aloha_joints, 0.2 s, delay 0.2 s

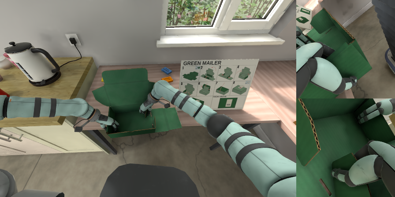R joints 57 14 -50 68 104 -90 -40, 451 46 842, 7 -4 -100, -41 91 -6, 0, tips 22 33 104, 16 41 105, 4 42 103. L joints 65 77 -97 113 128 -33 -50, 334 227 842, -15 -3 -99, -18 98 0, 14, tips 14 -29 103, 18 -53 104, 3 -58 104. Torso joints 284. Base. Head 4 46. Camera 111 7 1407, 63 5 -78, 7 -100 -1
[1.131, 1.350, -1.687, 1.975, 2.242, -0.581, -0.875, 0.18, 0.014, -0.029, 0.103, 0.018, -0.053, 0.104, 0.003, -0.058, 0.104, 0.993, 0.240, -0.871, 1.178, 1.808, -1.562, -0.705, 0.00, 0.022, 0.033, 0.104, 0.016, 0.041, 0.105, 0.004, 0.042, 0.103, 0.284, 0.000, 0.000, 0.000, 0.073, 0.807]

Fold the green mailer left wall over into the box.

[1.119, 1.350, -1.678, 1.967, 2.256, -0.585, -0.893, 0.00, 0.015, -0.046, 0.097, 0.017, -0.037, 0.099, 0.003, -0.053, 0.103, 0.981, 0.228, -0.872, 1.146, 1.792, -1.547, -0.738, 0.00, 0.014, 0.046, 0.099, 0.017, 0.034, 0.101, 0.004, 0.042, 0.103, 0.283, 0.000, 0.000, 0.000, 0.073, 0.807]
